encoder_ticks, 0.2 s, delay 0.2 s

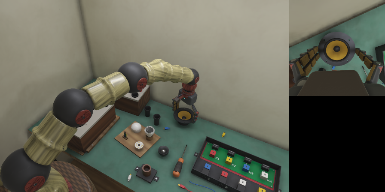R joints 10 55 25 41 0 58 4, 812 -141 53, 1 0 -100, -24 -97 0, 127. Torso joints 274. Base. Camera -30 -477 954, 61 45 -65, 59 -81 0
2165,2669,2338,2513,2049,2711,2090,127,274,0,0,2048

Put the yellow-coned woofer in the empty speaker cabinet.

2163,2639,2342,2532,2049,2718,2087,115,274,0,0,2048
